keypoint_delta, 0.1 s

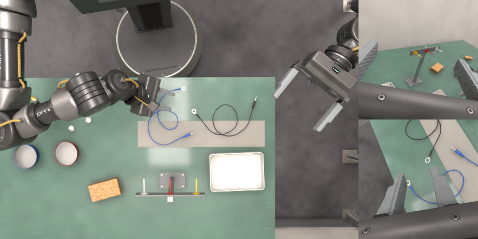R -32 852 45, 65 75 -12, -25 6 -97, 36. L 266 615 13, -61 7 -79, -79 -2 61, 110. Camera 1044, 0 100 -1, 100 0 0

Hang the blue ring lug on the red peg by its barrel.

R505547528485513502487510501 L500500500
